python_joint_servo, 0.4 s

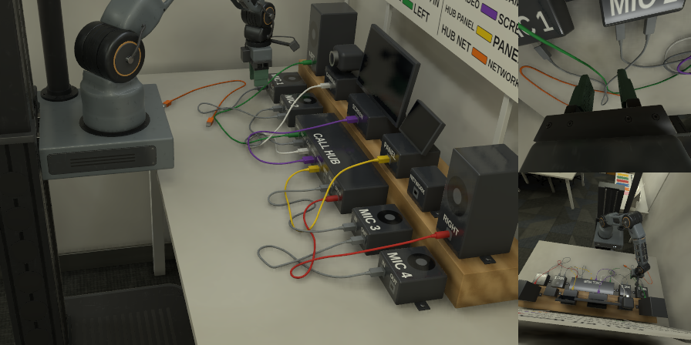R joints -37 47 90 -3 42 39, 479 303 108, 5 -1 -100, -1 -100 1, 40. Torso joints 541. Base. Camera -4 -1450 889, 23 82 -51, 97 -25 4
arm.servo_j([-0.640, 0.816, 1.563, -0.055, 0.732, 0.685])
arm.gripper.move(0.040)
torso.move(0.541)
base.move(0.000, 0.000, 0.000)

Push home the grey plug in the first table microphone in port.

arm.servo_j([-0.755, 1.088, 1.072, -0.016, 0.984, 0.768])
